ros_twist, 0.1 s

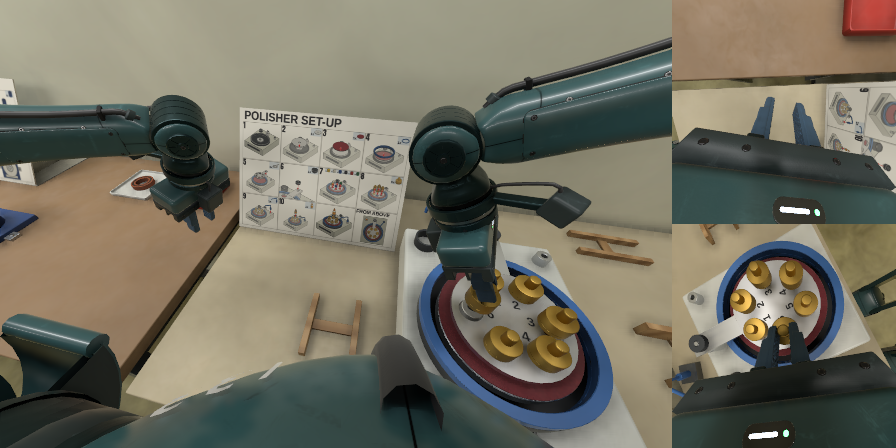R 323 -145 972, -14 -50 -85, -96 26 0, 15. L 392 345 934, 10 33 -94, 96 -26 1, 27. Base. Head 12 45. Camera 109 17 1266, 69 15 -71, 21 -98 0

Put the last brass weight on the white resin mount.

right_twist: {linear: {x: 0.000, y: 0.000, z: -0.070}, angular: {x: 0.00, y: 0.00, z: 0.00}}
right_gripper: {position: 0.000}
left_twist: {linear: {x: 0.000, y: 0.000, z: 0.000}, angular: {x: 0.00, y: 0.00, z: 0.00}}
left_gripper: {position: 0.027}
cmd_vel: {linear: {x: 0.000, y: 0.000}, angular: {z: 0.00}}
head: {pan: 0.00, tilt: 0.00}
